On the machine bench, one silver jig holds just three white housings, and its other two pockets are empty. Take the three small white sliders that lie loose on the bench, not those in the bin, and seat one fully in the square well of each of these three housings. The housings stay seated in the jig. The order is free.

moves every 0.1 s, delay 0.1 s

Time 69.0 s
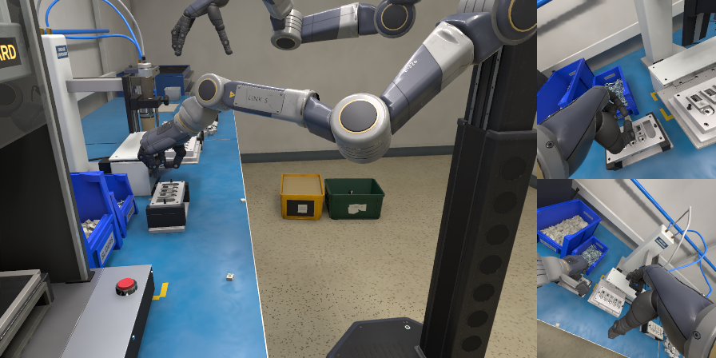C522 R464512490500600500401500489096t515488623i521606624m504606625r487607622l472604602e517502554 L440575458485595526598511514002t518466606i518443608m507455562r490458556l478459551e541539406

hold
hold
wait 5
L502505503506501504500
L503511506511503508500
L503516503512503510500
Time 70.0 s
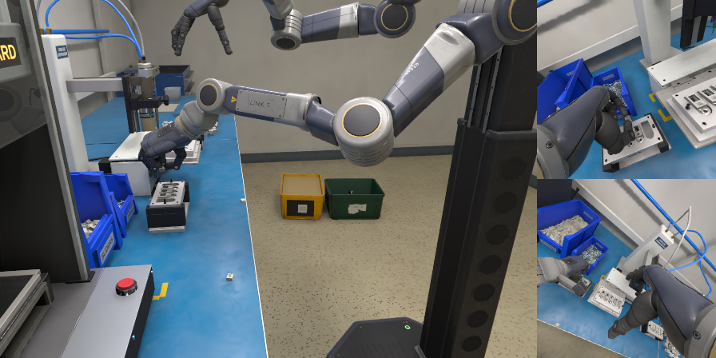C522 R464512490500600500401500489096t515488623i521606624m504606625r487607622l472604602e517502554 L440578459481592534598516513002t518466606i518443608m507455562r490458556l478459551e545543405

L503517500511503510500
L503515499508502507500
L502511499505501504500
L501508500
L501506500
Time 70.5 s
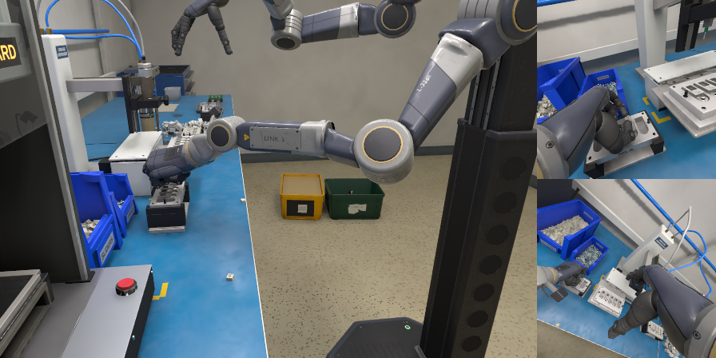C522 R464512490500600500401500489096t515488623i521606624m504606625r487607622l472604602e517502554 L440585459472584546596525513002t518466606i518443608m507455562r490458556l478459551e551549404

L501504501
hold
L502500500
L502500499
L501500498498499500500
